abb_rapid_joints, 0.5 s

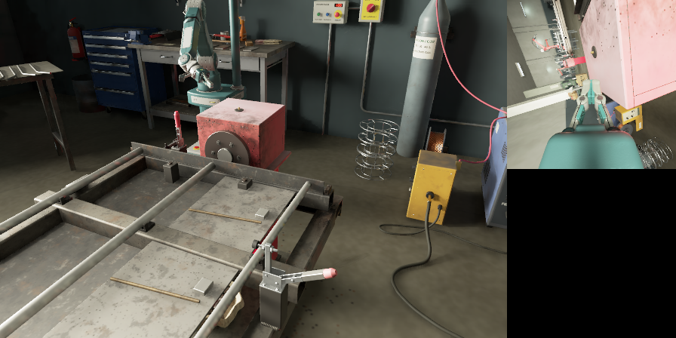R joints -23 29 103 106 42 -39, 557 365 1029, 37 86 -35, -15 -32 -94, 0. Base. Camera 1941 1283 1460, -79 -40 -46, -45 89 -2
MoveAbsJ [-22.7,28.7,102.7,105.7,42.4,-38.9], vmax, fine, tool0;
g_MoveTo 0.0;
Set_base [0.0,0.0,0.0];

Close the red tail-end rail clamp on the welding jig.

Set_base [-7.7,137.0,-2.2];
